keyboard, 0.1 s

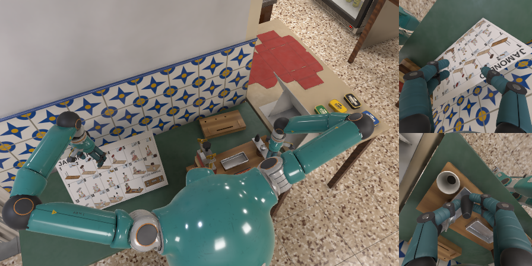R 331 1235 734, -1 100 0, -35 0 -94, 15, tips 0 -16 144, 12 15 145, -12 18 146. L -422 995 575, 0 100 0, -95 0 32, 59, tips 0 39 145, 12 -38 147, -12 -38 147. Base. Camera 1336, -1 82 57, 100 1 0

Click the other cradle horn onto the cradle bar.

R> d1 w1 x15
